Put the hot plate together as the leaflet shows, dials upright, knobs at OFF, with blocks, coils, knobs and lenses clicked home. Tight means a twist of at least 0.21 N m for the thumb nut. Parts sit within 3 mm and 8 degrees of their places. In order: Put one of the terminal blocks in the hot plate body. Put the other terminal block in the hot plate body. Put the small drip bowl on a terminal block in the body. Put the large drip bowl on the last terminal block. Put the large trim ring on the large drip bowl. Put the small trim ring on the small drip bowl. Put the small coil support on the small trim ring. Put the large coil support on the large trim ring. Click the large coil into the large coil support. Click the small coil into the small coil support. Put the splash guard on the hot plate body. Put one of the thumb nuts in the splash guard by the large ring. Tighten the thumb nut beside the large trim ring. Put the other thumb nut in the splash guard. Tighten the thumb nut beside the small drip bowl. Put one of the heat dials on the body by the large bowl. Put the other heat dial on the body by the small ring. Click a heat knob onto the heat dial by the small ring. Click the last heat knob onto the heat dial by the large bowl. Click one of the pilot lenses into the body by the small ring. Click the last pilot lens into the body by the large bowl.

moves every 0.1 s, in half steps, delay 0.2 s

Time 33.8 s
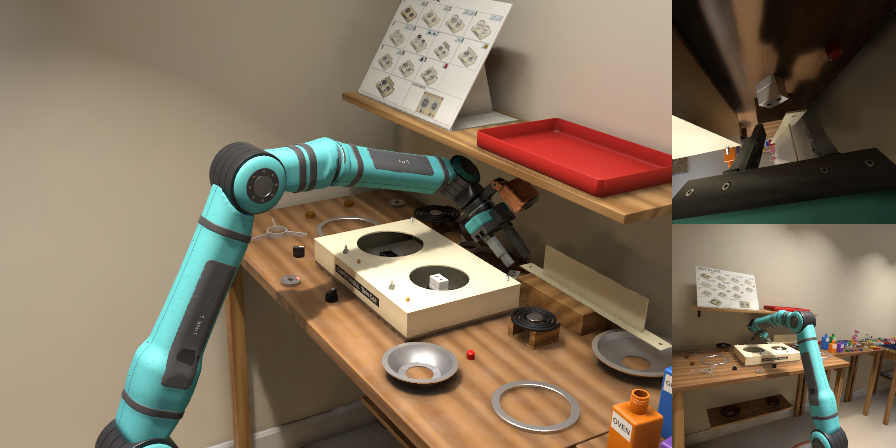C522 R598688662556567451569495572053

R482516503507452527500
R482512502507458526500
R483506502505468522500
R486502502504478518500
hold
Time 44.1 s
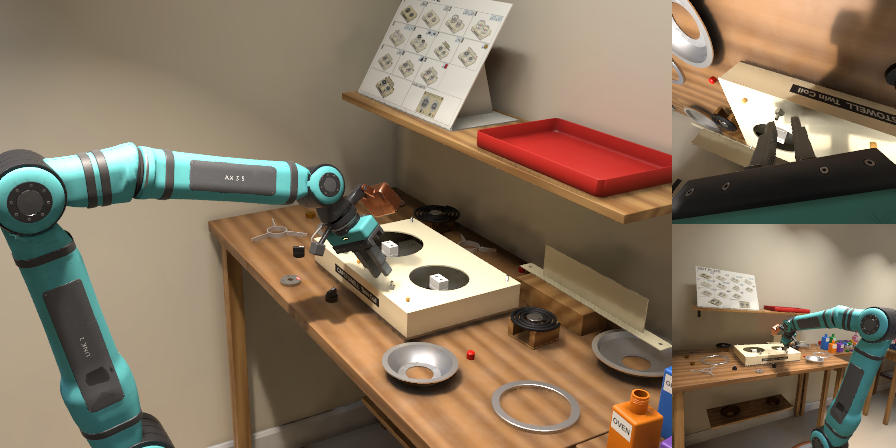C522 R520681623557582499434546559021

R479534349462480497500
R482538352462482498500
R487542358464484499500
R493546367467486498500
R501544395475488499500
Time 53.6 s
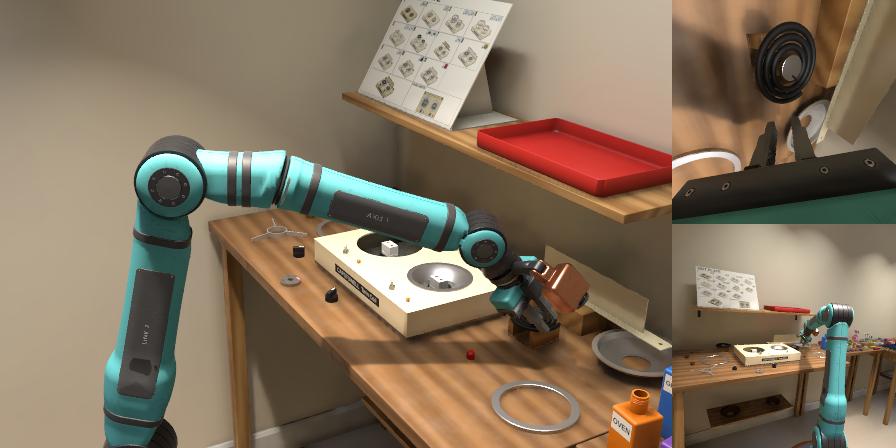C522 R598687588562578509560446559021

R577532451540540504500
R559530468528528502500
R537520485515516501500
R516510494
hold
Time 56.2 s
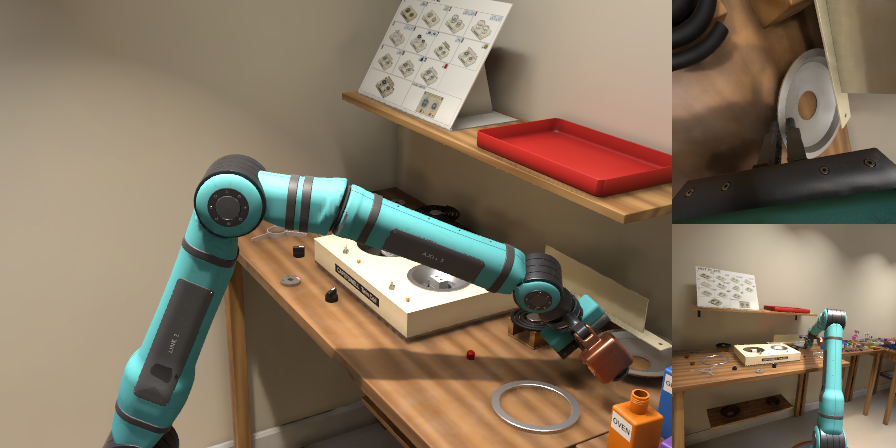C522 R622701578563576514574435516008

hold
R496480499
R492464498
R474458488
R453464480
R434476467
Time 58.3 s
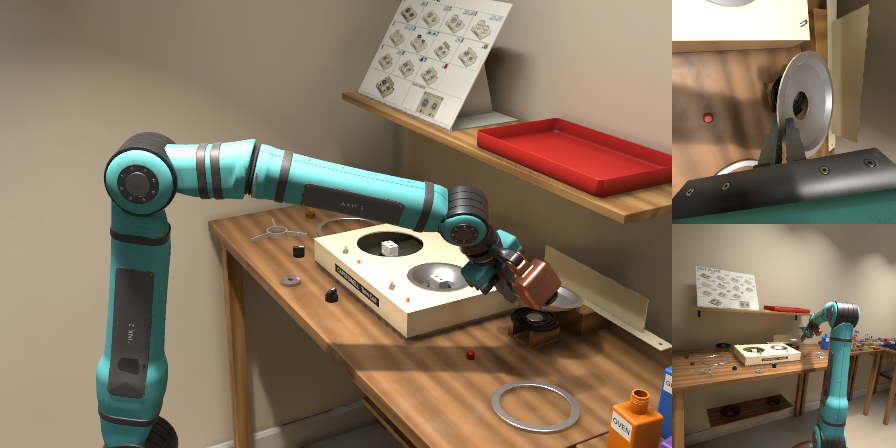C522 R577674599547583532567444548007

R400484636500448503500
R399490636503448503500
R398496636504448502500
R398498637506448501500
R399500636507450500500
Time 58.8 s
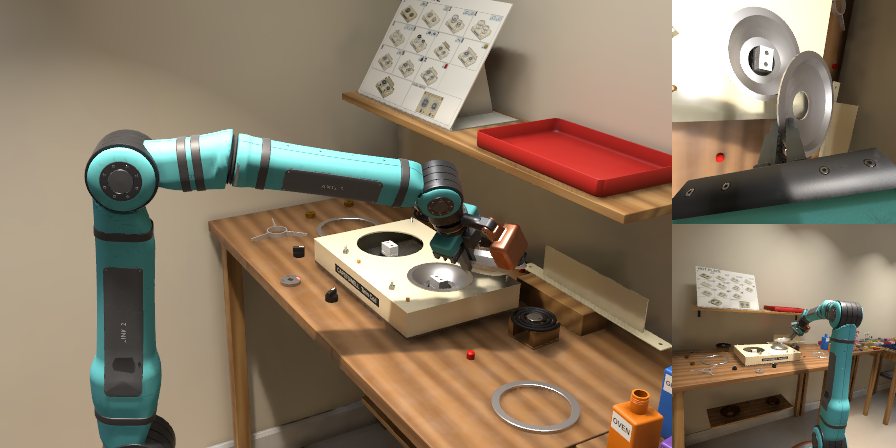C522 R561670622534584543551446566007

R398502638508450498500
R399504638510450497500
R399508635510450498500
R405516627511452496500
R414526615512458497500
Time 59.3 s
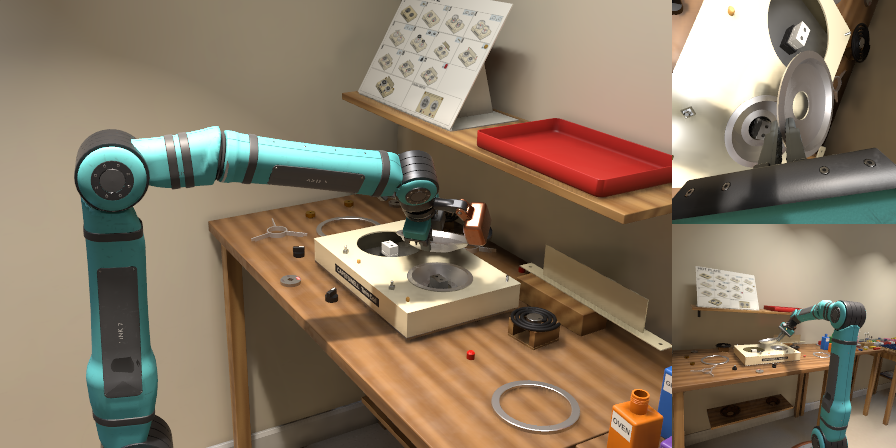C522 R543671647518582554527443578007

R435534587511468496500
R454540559508480499500
R475530531506490499500
hold
hold
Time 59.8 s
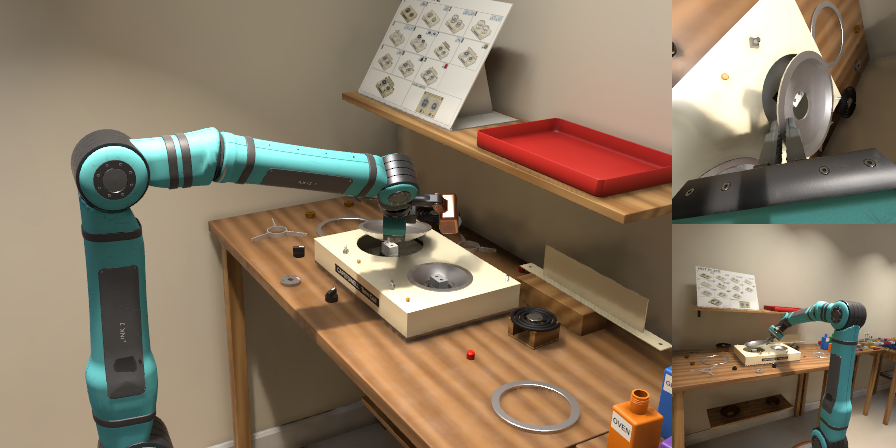C522 R528676667504578562506438578007

hold
hold
R498498500
hold
R498498500
hold
R498498500
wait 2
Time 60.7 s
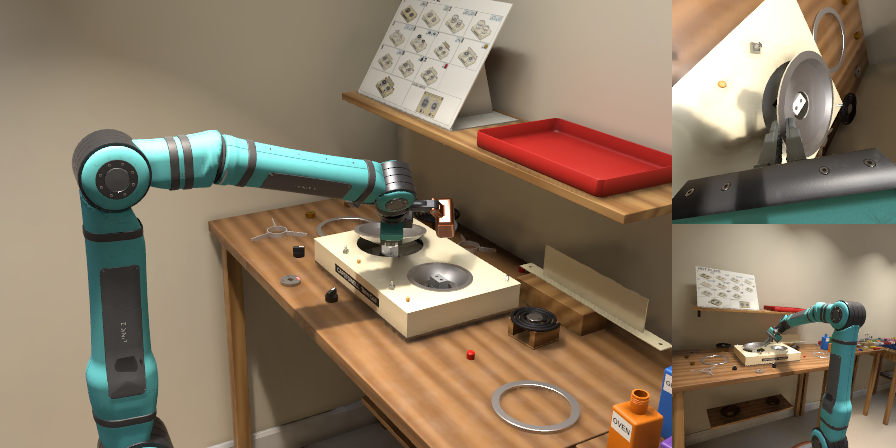C522 R527679669503578563504437578007

R498512498
R498524498
R498532498
R498532498500498500511
R498520498
R498506496
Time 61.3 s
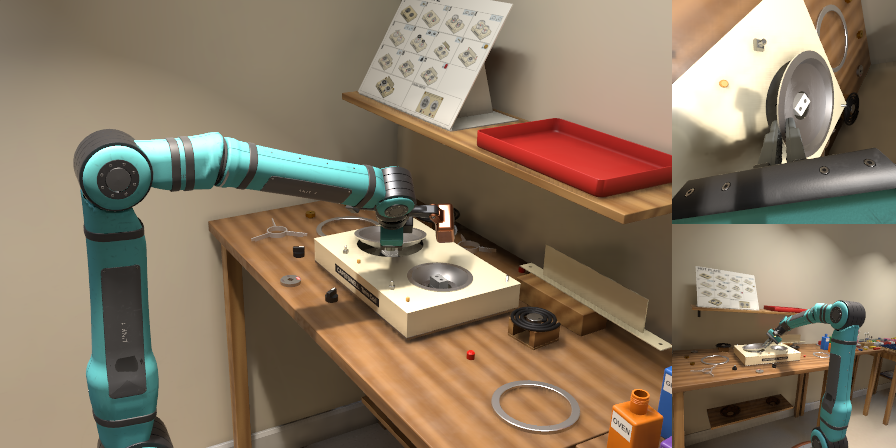C522 R527682669503577563504437577007

R497498490
R497496484
R497496476
R497496474
hold
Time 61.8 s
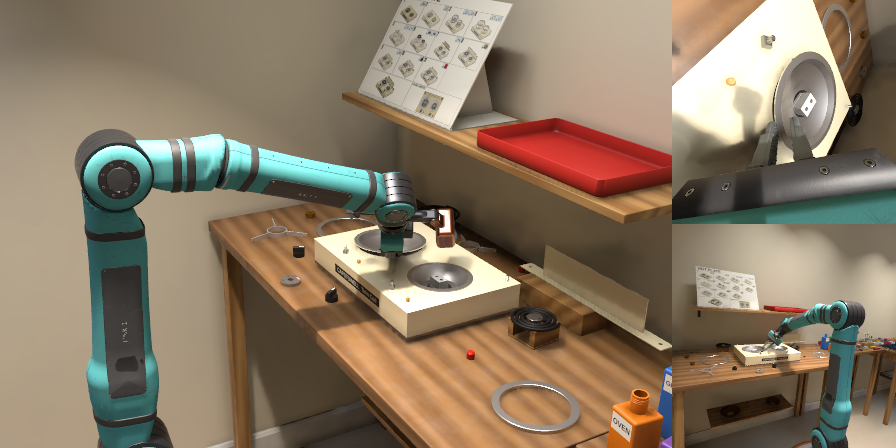C522 R527684667503578563504437577018

R497498488
hold
hold
hold
R496480492498500498500
R494466490496498498500
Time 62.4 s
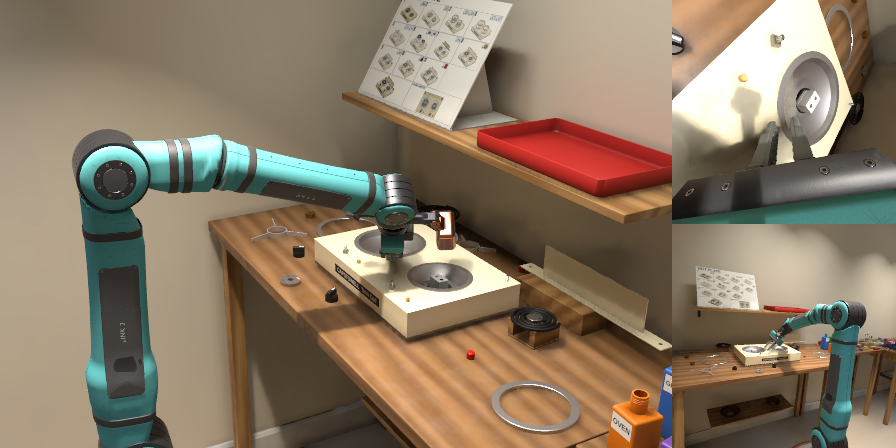C522 R527684665503578563504437577018

R487458511490494494500
R480462543482490491503
R473474583474484489500
R467484614466478486509
R465492631462476487500
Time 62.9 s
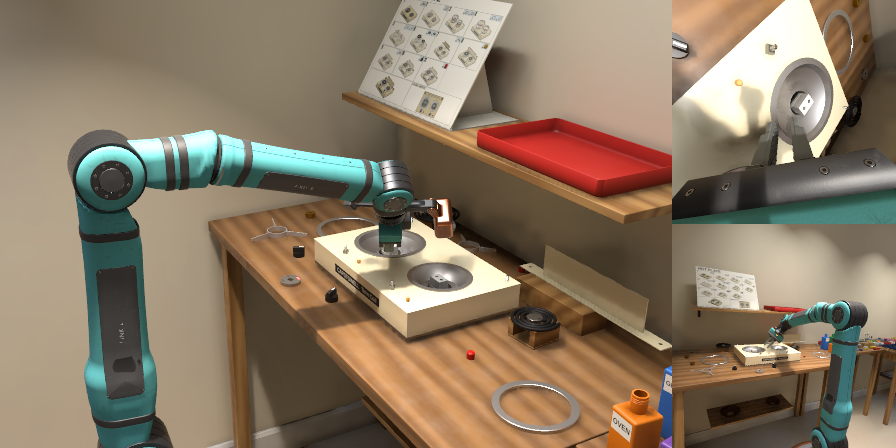C522 R525679667503581559500441581018

R464498640461474488520
R463502643461474488500
R464504644463472491500
R465510644463470491500
R465518642462470494500
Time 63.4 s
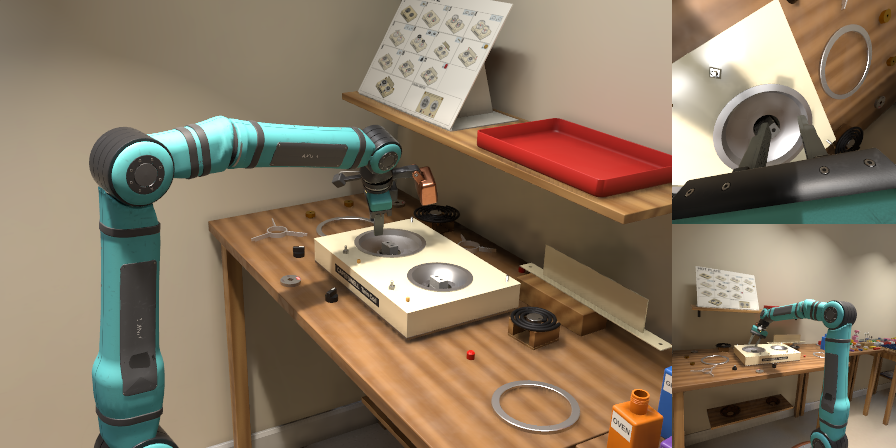C522 R519678692502593537482464591038

R470532635462470494500
R475546624463472497500
R487568606465474499500
R498586585470476499500
R504586558478482502500
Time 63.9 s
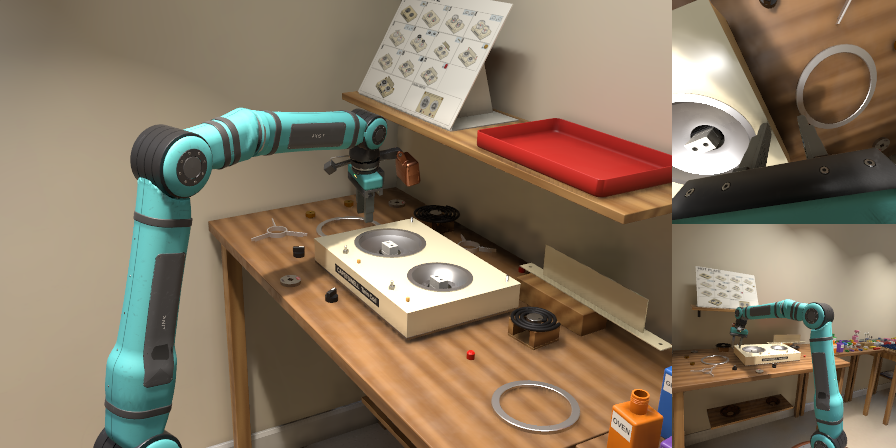C522 R513683717501599513463488592038

R506572536487488501500
R503546517493494501500
hold
hold
hold
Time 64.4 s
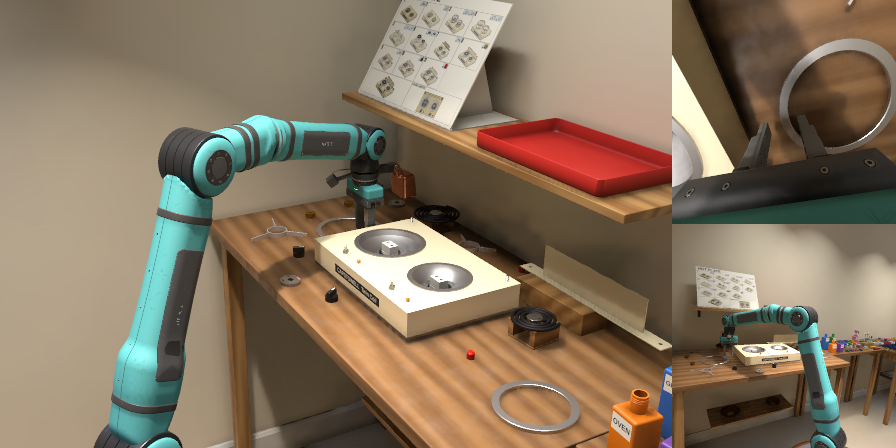C522 R514698728500600500454500589038

hold
hold
hold
R501496498
R502496496
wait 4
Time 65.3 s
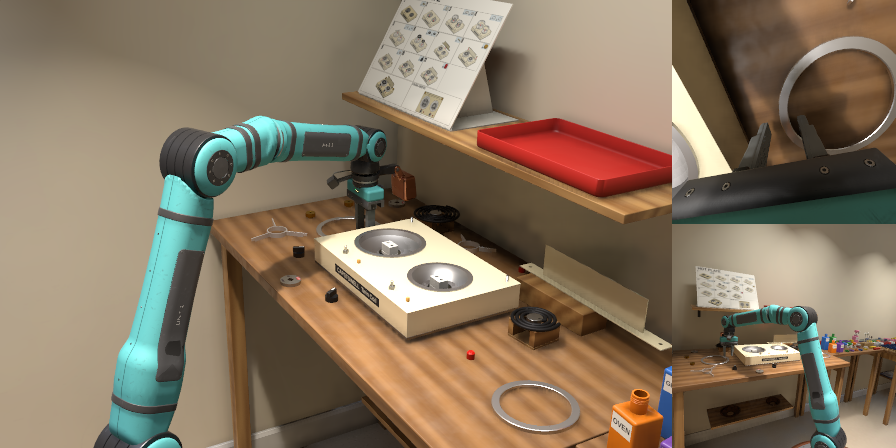C522 R514698728500600500454500589038

R498510499
R500524500
R499532502
R500532500
R498522499
hold
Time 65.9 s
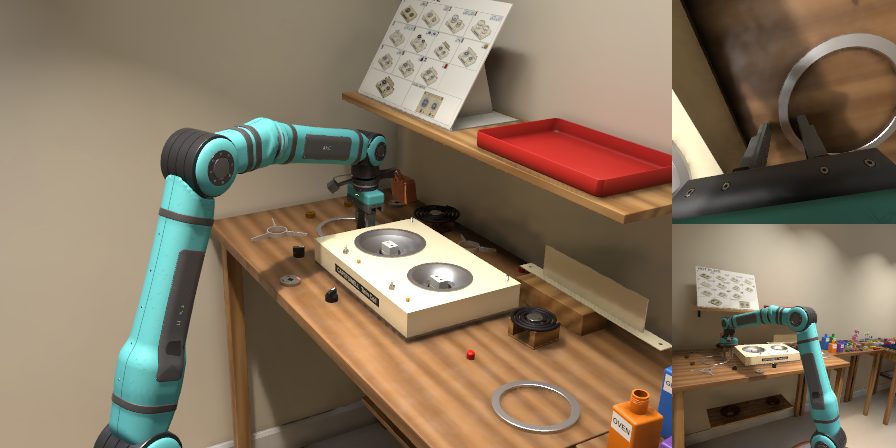C522 R514702728500600500454500589038

hold
R498500499500500500462
hold
hold
hold
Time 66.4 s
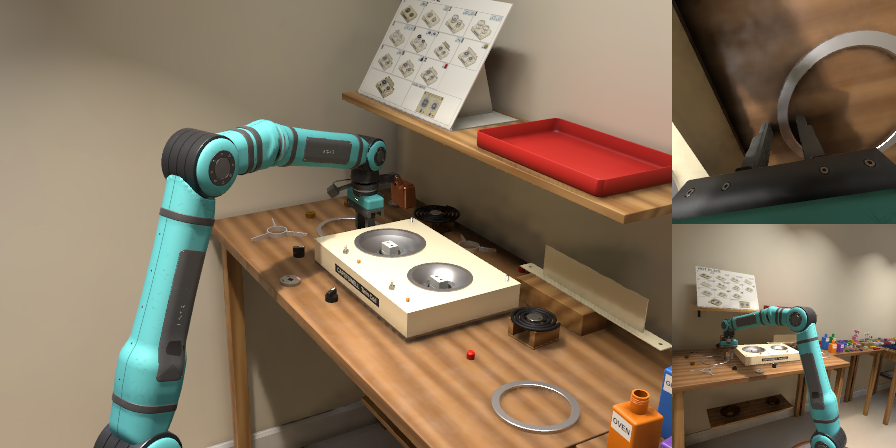C522 R514704728500600500454500589023

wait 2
R500470491
R498442481
R499408459501500498500
R500392435
R509392412
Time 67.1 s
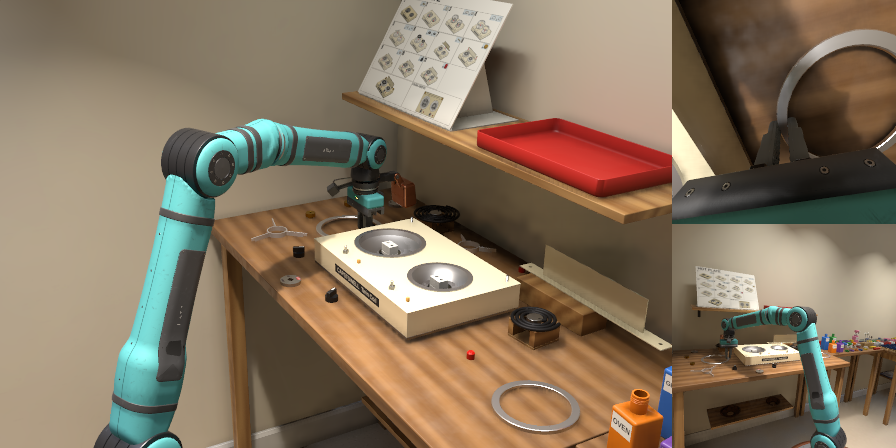C522 R514702727500600500454500589012

R522404397501500498500
R536424383
R547444371
R555462364
R559474359
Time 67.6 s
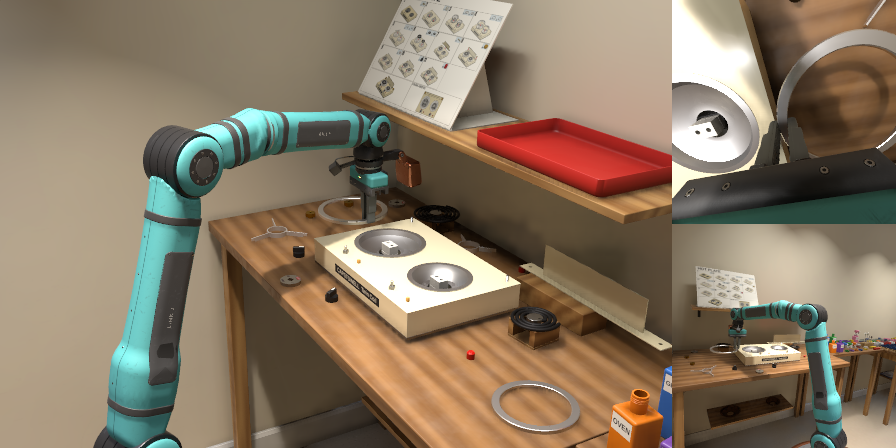C522 R517683712501600501454500589012

R562486359499500502500
R564494360
R562506363
R559514373
R545524400
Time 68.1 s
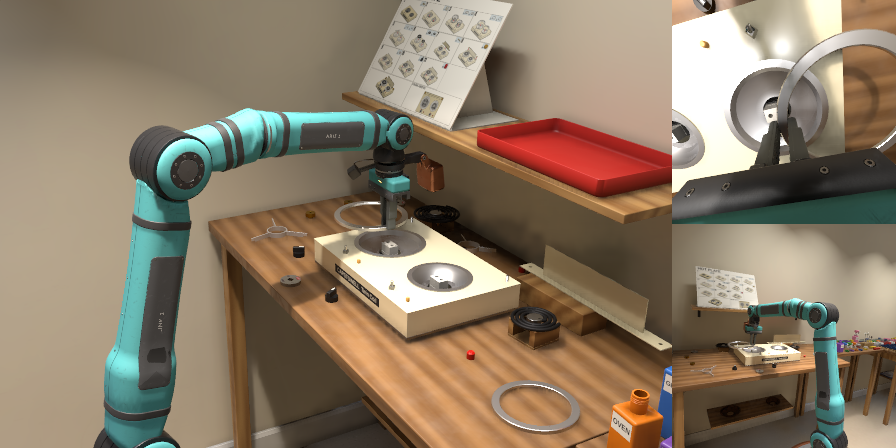C522 R529679684500600501454499589012

R531528431498500499500
R517522462
hold
hold
hold
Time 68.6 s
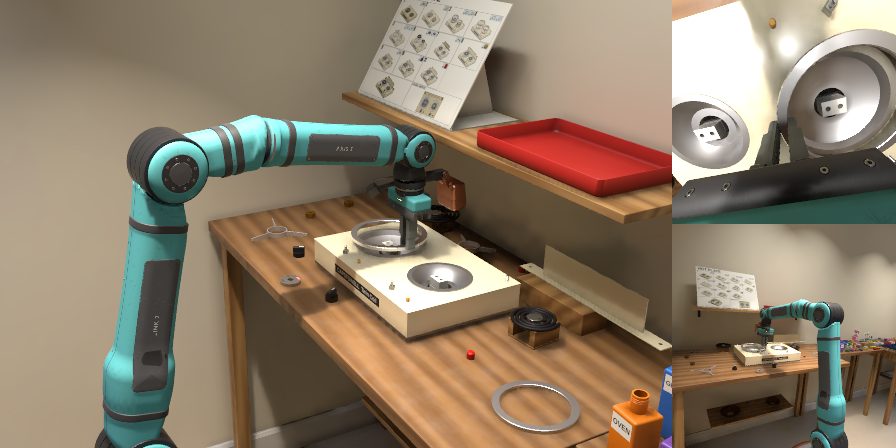C522 R537683668500600500454500589012

hold
hold
hold
R497498501
hold
R495498502
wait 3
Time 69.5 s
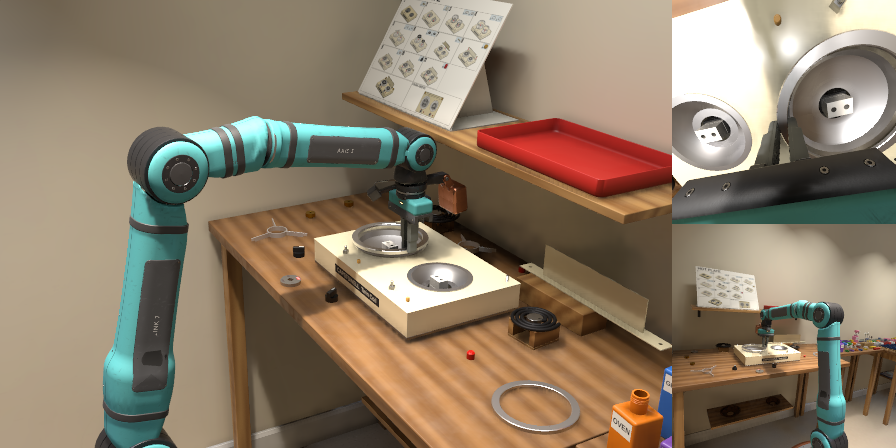C522 R537684667500600500454500589012

hold
R500504500
R500510500
R500516500
R498514499
R498510499
R498504499500500500511
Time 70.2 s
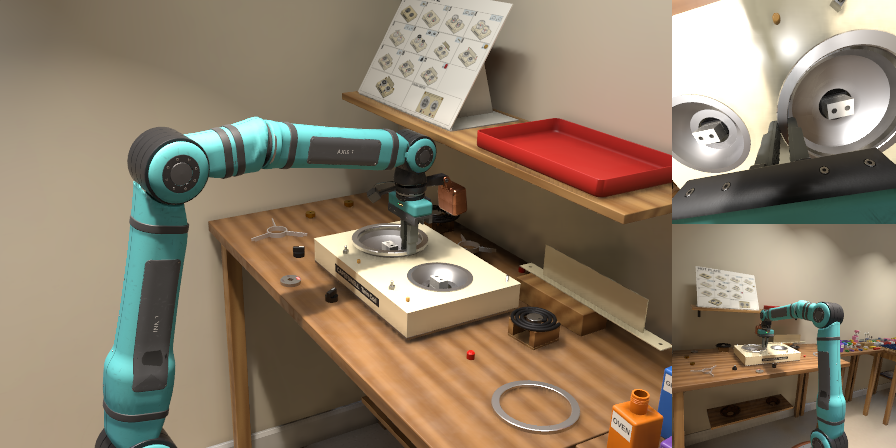C522 R537685668500600500454500589012

hold
hold
hold
hold
hold
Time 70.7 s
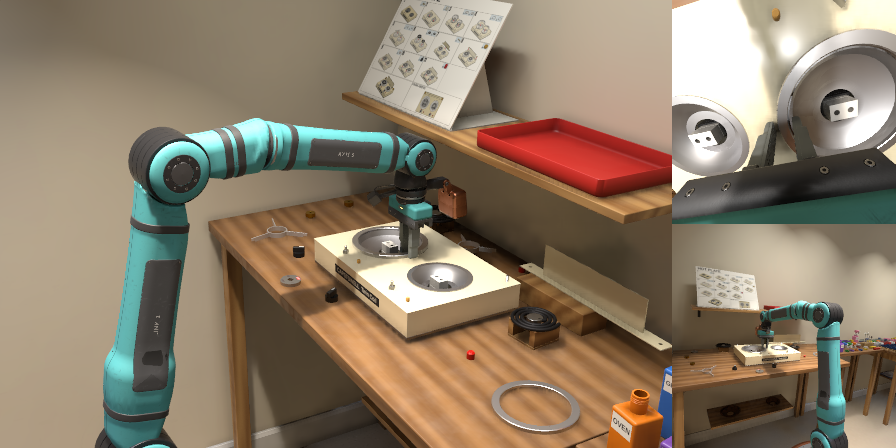C522 R537687668500600500454500589023

R500478491
R504460479
R513450453
R523454422
R533468393
R541482373500500500503
R544494363
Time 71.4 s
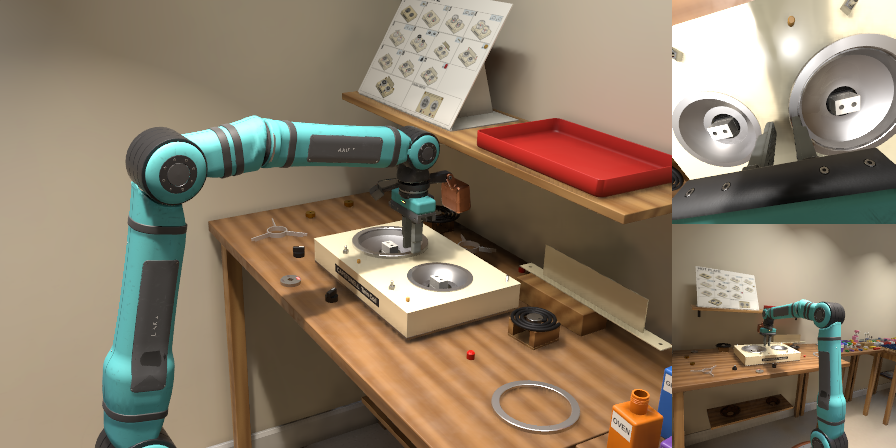C522 R539681662500600500454500589023

R546502357500500500506
R546506357
R547510356498500499515
R547512356
R547514356498500499500
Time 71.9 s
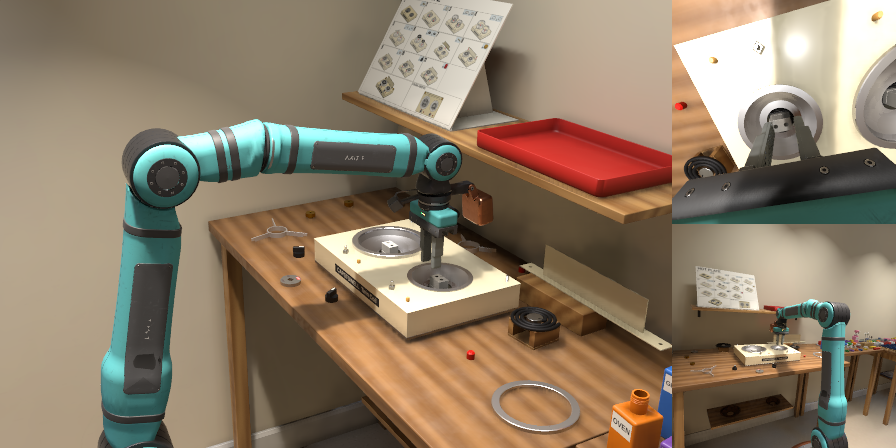C522 R547680637500600501454499589029

R546516357
R546518357
R546520357
R548522358
R547526360
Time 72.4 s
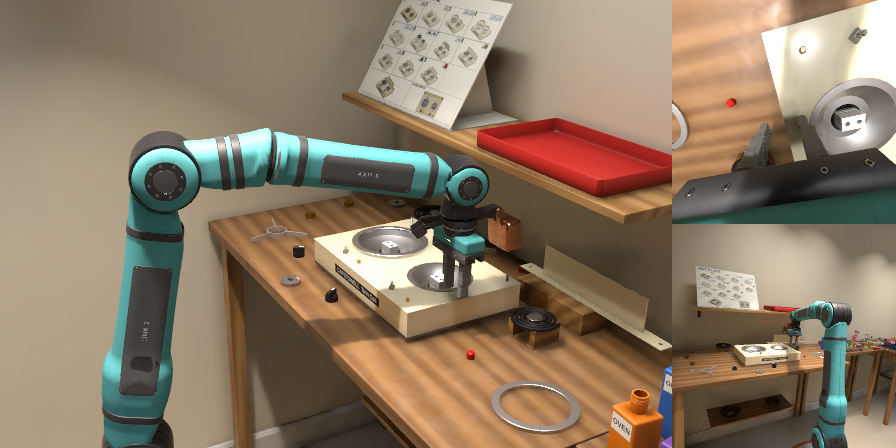C522 R557683611500600501454499589038

R549528361
R549530361
R548532363
R545538368
R542542380
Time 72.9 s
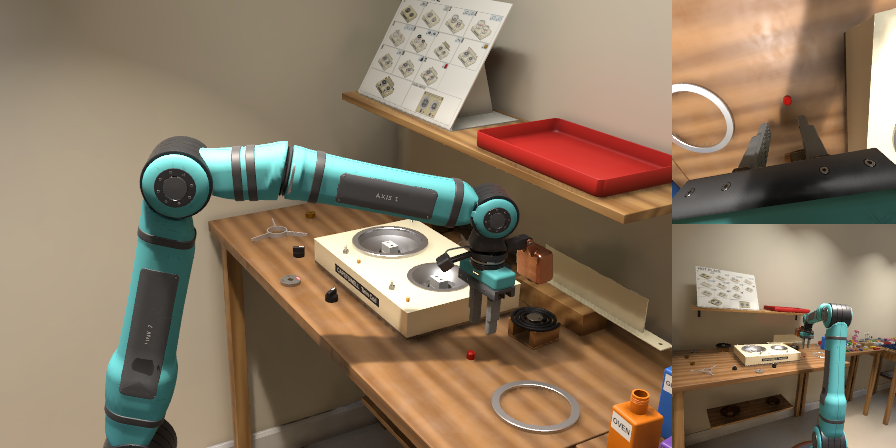C522 R567689581500600501454499589038

R532544406
R522540435
R511528465
R504514484
hold
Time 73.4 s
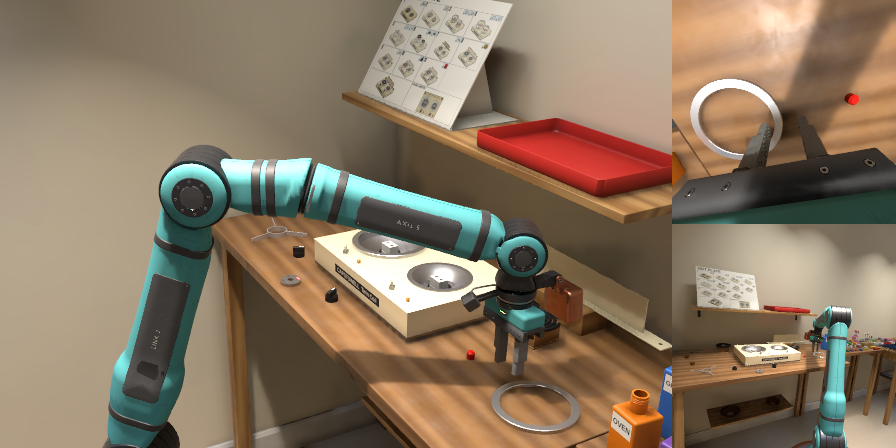C522 R574696563500600501454499589038

hold
hold
R497510501
R496524503
R496532503
R495530502
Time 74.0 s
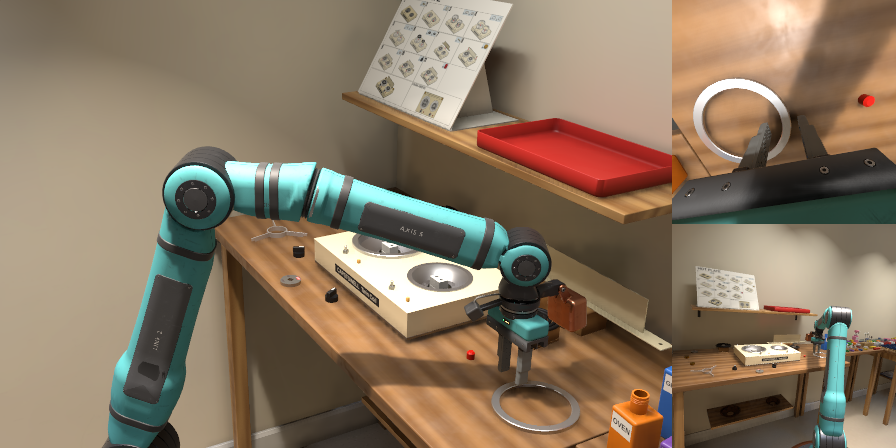C522 R575699561500600500454500589038

R497520501
hold
hold
R497498501500500500462
hold
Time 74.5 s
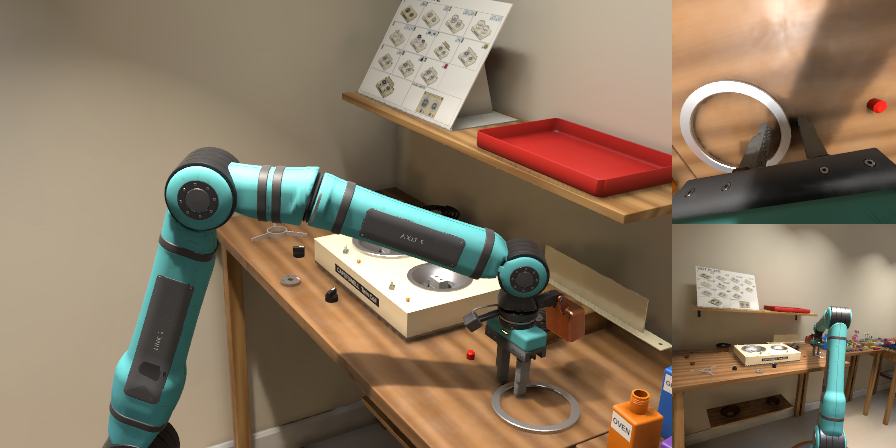C522 R575704561500600500454500589038

hold
hold
hold
hold
R495478504
R492458516
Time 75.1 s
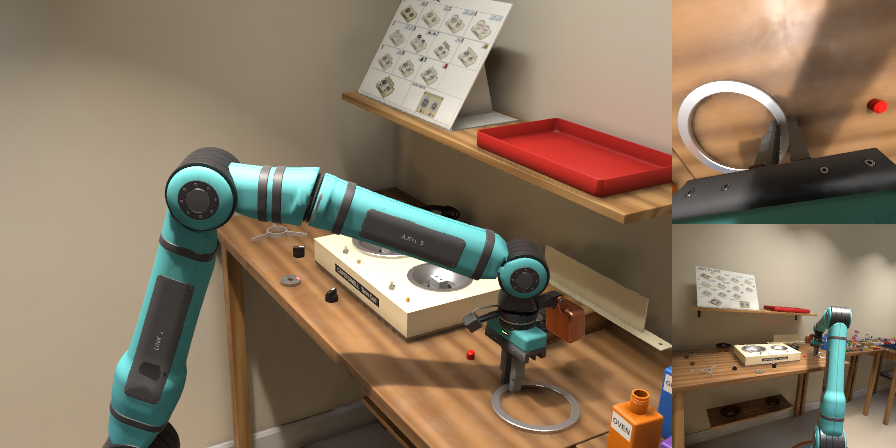C522 R575704561500600500454500589013

R482442545
R472434576
R463438602
R458442620
R454448629
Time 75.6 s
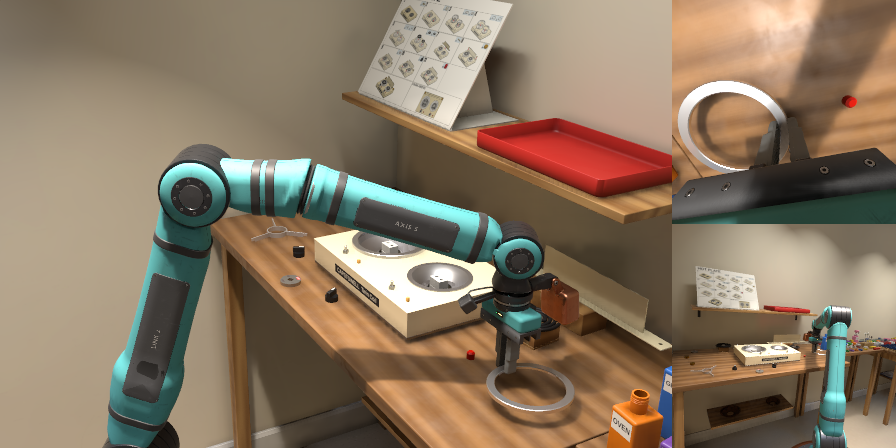C522 R572696568500600500454500589013

R452454633
R453458635
R452460637
R452462637
R451464639
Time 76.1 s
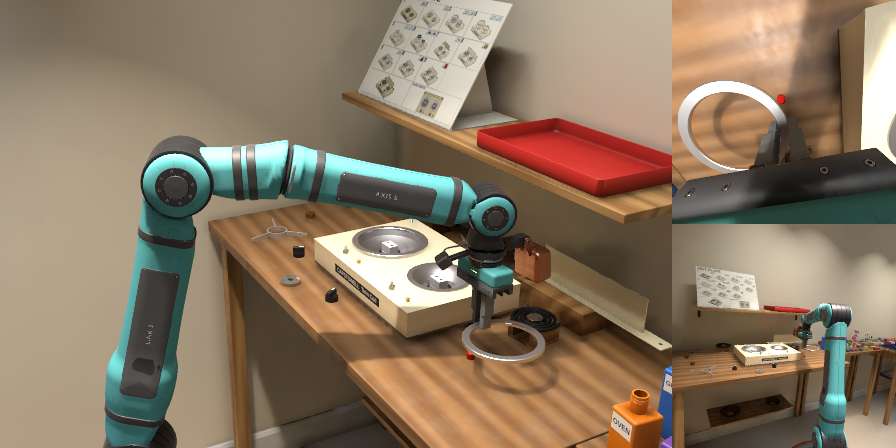C522 R564687592500600500454500589013

R449468638
R451472639
R449476638
R451478639
R450482641
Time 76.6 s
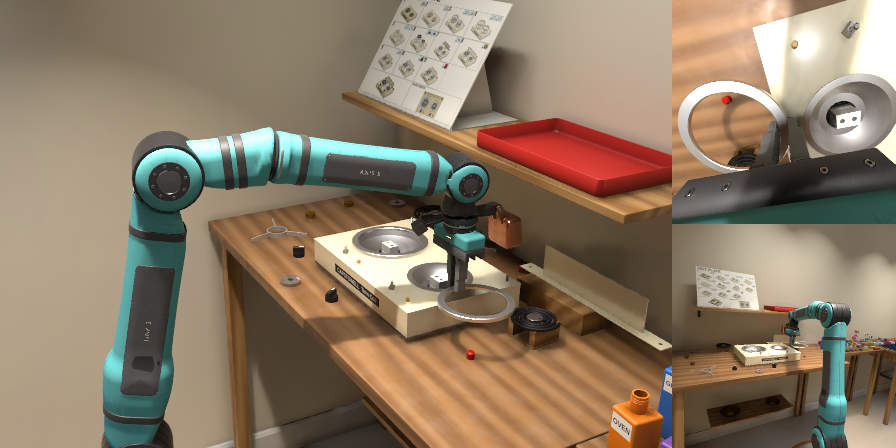C522 R556682619500600499454500589013

R451486639
R452496633
R456504621
R465516594
R476522564
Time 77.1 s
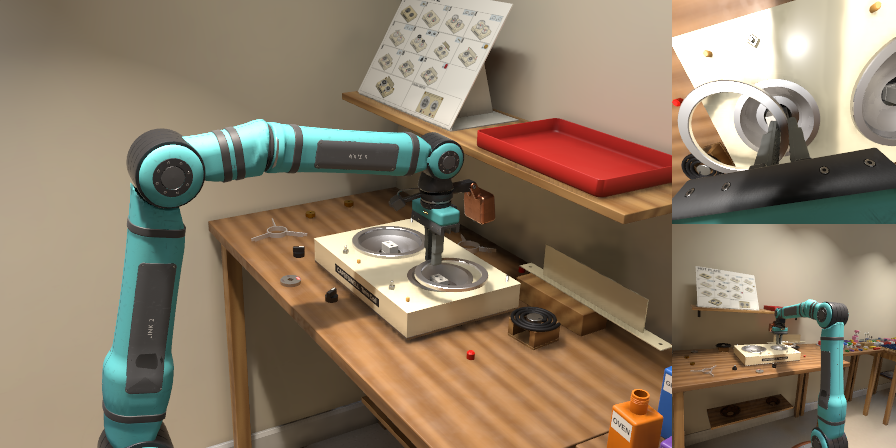C522 R547680645500600500454500589013

R484520535
hold
hold
hold
hold
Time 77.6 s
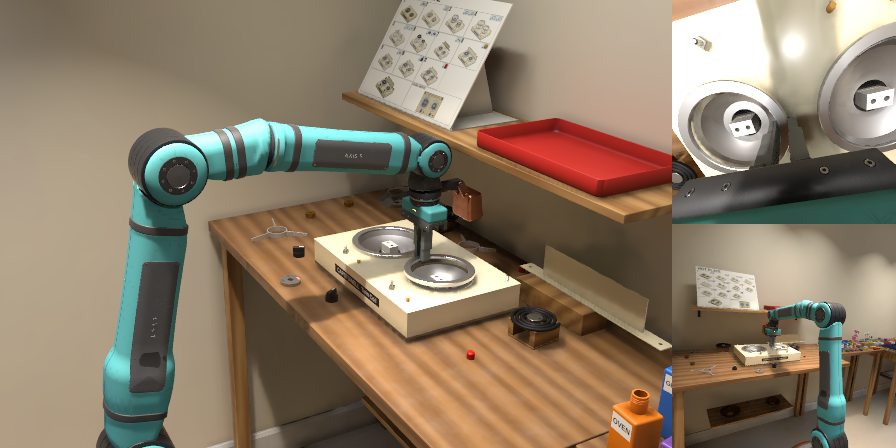C522 R543683655500600500454500589013

R500506500
R502514501
R502520501
R499518502
hold
R497504501500500500510
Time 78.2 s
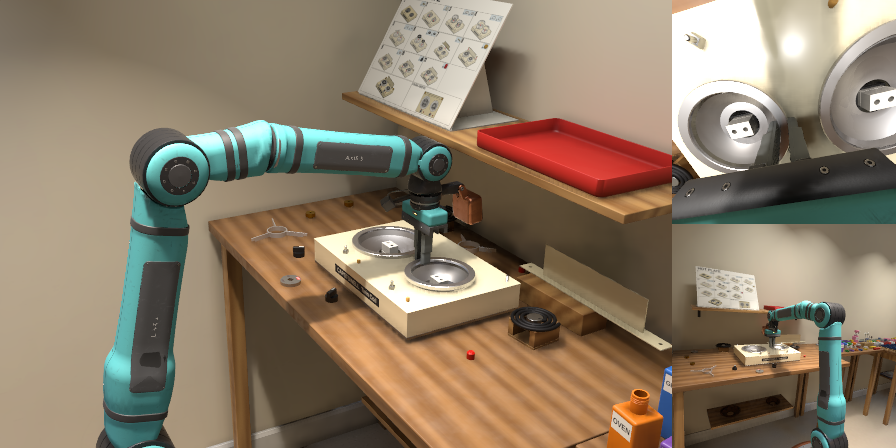C522 R543685655500600500454500589013

hold
hold
hold
hold
hold
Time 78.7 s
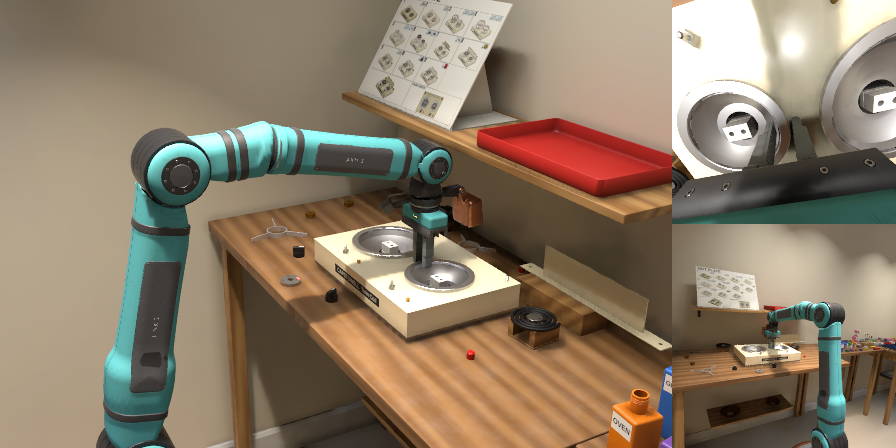C522 R544687655499600500454500589023

R500476504504498497500
R503454511508492497500
R510444528519484494500
R518450548531474492503
R525466566543464485500
R530480579549458481515
R533490587553456475500
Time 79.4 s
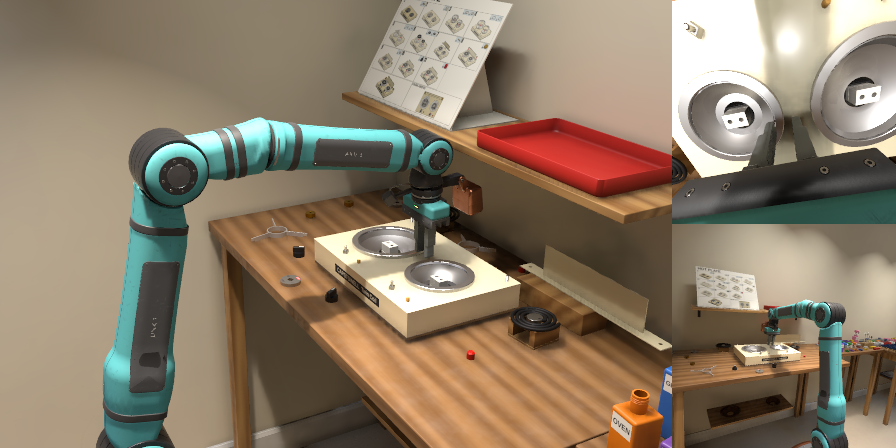C522 R545680659501600507449494586024

R536496591554456473511
R538500593552456471500
R538502591551458470511
R542506590548462470500
R547510589543464471517
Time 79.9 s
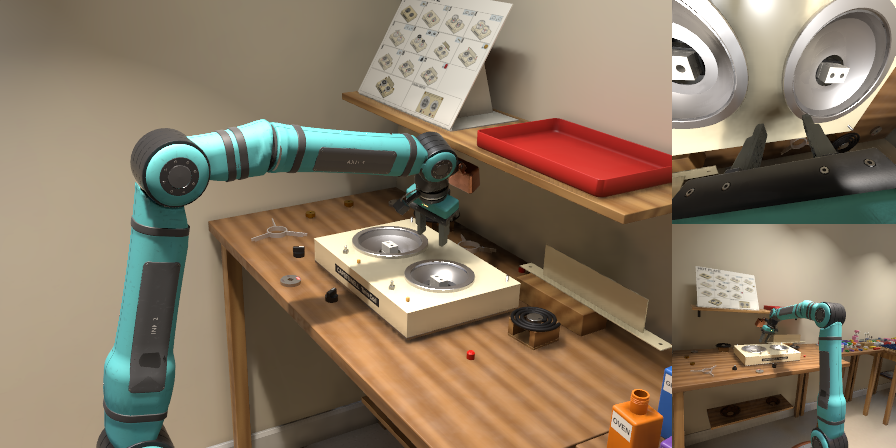C522 R551678675508591540425479563050

R559516595539464471500
R569524602535462472500
R576530606527460472500
R573532605518458474500
R562534594507454475500
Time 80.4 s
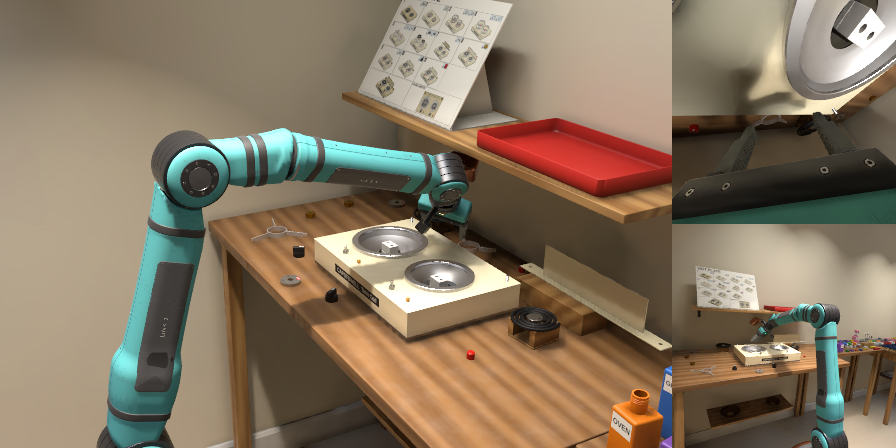C522 R561681692510575566409481536078

R548534583496452476500
R540538572488450480500
R538542564484452484500
R535544552485462489500
R528542538488472492500
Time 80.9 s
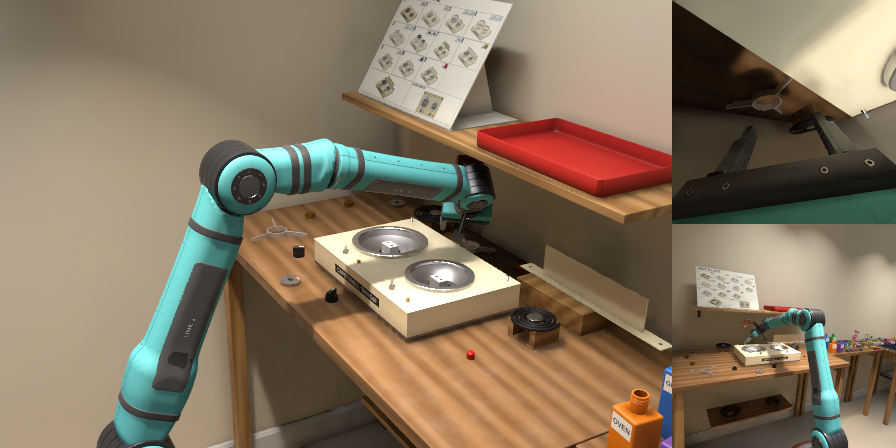C522 R573688710501571570400495506078

R517528523
R507514511
hold
hold
hold
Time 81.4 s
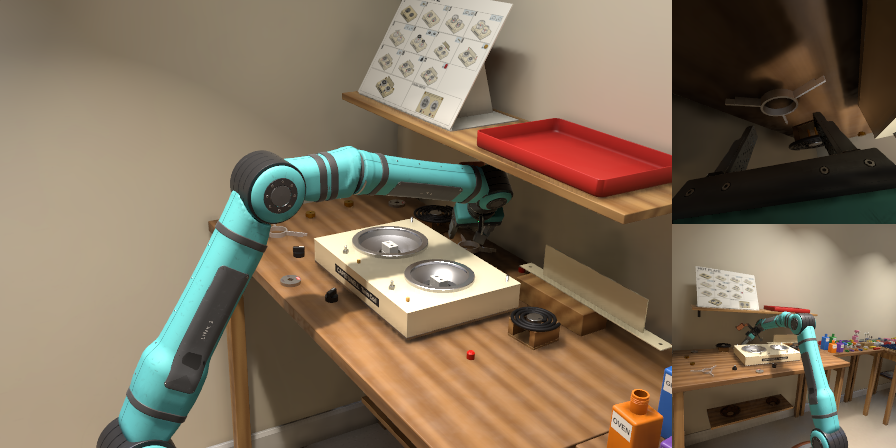C522 R579695717492576564401500488078

R498514500
R498530500
R498540500
R500540500
R498528500
hold
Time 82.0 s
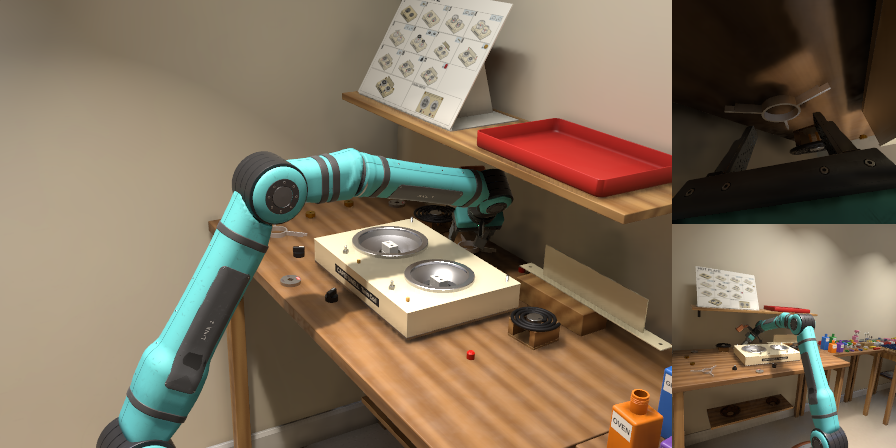C522 R579699717492576564401500488078

hold
R498498500500500500460
R498496500500500500460
R498496500500500500460
R498496500500500500460
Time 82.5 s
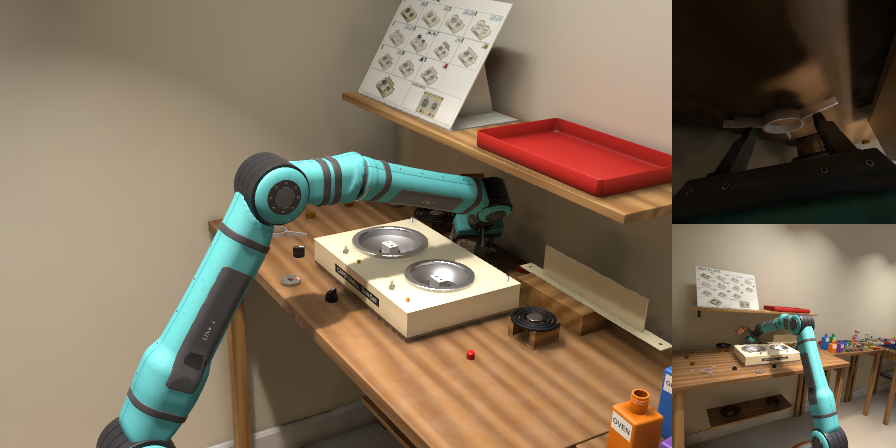C522 R579703717492576564401500488078

R498496500500500500490
R498496500500500500490
R498496500500500500490
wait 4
R498472498501500494500
R503448492503500488500
R512424481511508479500
